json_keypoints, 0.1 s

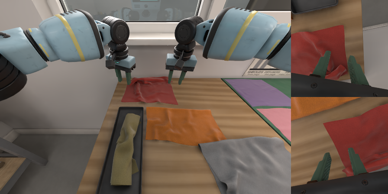R 654 -141 883, 11 1 -99, 13 99 2, 39. L 662 101 882, 10 1 -99, 42 91 6, 39. Base. Head 0 42. Camera 247 0 1148, 74 0 -67, 0 -100 0
{"right": {"points": [640.9, -141.4, 1002.5, 650.3, -169.8, 882.7, 658.0, -111.7, 883.9]}, "left": {"points": [649.4, 99.7, 1001.2, 674.3, 128.1, 883.5, 649.6, 74.3, 880.2]}, "base": [0.0, 0.0, 0.000], "head": [-0.002, 0.733]}

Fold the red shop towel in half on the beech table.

{"right": {"points": [631.7, -140.6, 991.2, 634.5, -169.1, 871.0, 643.8, -111.2, 871.8]}, "left": {"points": [642.4, 100.1, 990.2, 657.4, 129.8, 871.2, 640.3, 73.0, 869.7]}, "base": [-0.1, -0.2, 0.000]}
